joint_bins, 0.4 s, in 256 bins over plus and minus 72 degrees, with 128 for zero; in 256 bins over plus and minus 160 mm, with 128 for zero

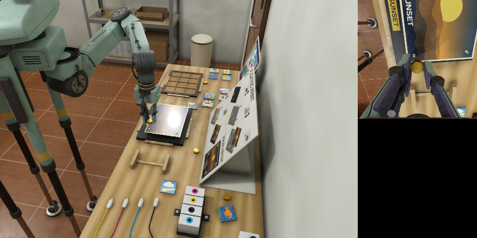R joints -58 110 76 137 -113 -84 -150, 527 -84 100, 1 0 -100, 93 -35 1, 20. Torso joints 619. Base. Camera 562 -920 757, 7 78 -62, 100 -9 1

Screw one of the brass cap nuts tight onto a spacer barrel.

126 129 127 129 127 128 125 26 128 128 128 128
